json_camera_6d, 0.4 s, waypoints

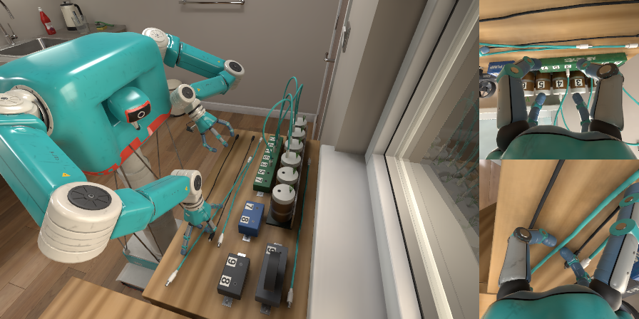R -114 227 767, 14 78 61, 84 23 -49, 13, tips 0 -14 111, 96 0 108, 0 12 109, -96 0 109. L -63 -67 894, 62 70 36, -25 -26 93, 72, tips 0 42 123, 42 0 123, 0 -43 123, -43 0 123. Base. Camera 672, -4 -75 -66
{"right": {"position": [-0.114, 0.227, 0.767], "rotation": [0.526, -0.585, 0.618, 0.839, 0.235, -0.491], "gripper": 0.013, "thumb": [0.000, -0.014, 0.111], "index": [0.096, 0.000, 0.108], "middle": [0.000, 0.012, 0.109], "ring": [-0.096, 0.000, 0.109]}, "left": {"position": [-0.063, -0.067, 0.894], "rotation": [-0.743, 0.669, -0.012, -0.248, -0.258, 0.934], "gripper": 0.072, "thumb": [0.000, 0.042, 0.123], "index": [0.042, 0.000, 0.123], "middle": [0.000, -0.043, 0.123], "ring": [-0.043, 0.000, 0.123]}, "base": [0.000, 0.000, 0.000]}

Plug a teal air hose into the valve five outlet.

{"right": {"position": [-0.114, 0.230, 0.769], "rotation": [0.525, -0.584, 0.619, 0.840, 0.240, -0.486], "gripper": 0.010, "thumb": [0.000, -0.010, 0.111], "index": [0.097, 0.000, 0.108], "middle": [0.000, 0.011, 0.111], "ring": [-0.096, 0.000, 0.108]}, "left": {"position": [-0.063, -0.067, 0.894], "rotation": [-0.743, 0.669, -0.013, -0.248, -0.259, 0.933], "gripper": 0.072, "thumb": [0.000, 0.043, 0.123], "index": [0.043, 0.000, 0.123], "middle": [0.000, -0.043, 0.124], "ring": [-0.043, 0.000, 0.123]}, "base": [0.000, 0.000, 0.000]}
